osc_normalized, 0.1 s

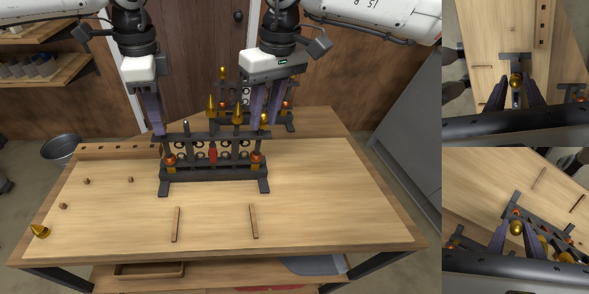R 527 -124 224, 0 0 -100, -36 93 0, 34. L 529 118 226, 0 0 -100, 99 11 0, 36. Base. Head -3 46. Camera 151 -4 530, 69 -4 -72, -5 -100 0

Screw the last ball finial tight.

[0.001, -0.001, 0.004, 0.003, 0.001, 0.006, 0.65, 0.000, 0.000, 0.000, -0.002, 0.000, 0.008, 0.71, 0.000, 0.000, 0.000, 0.000, 0.000]
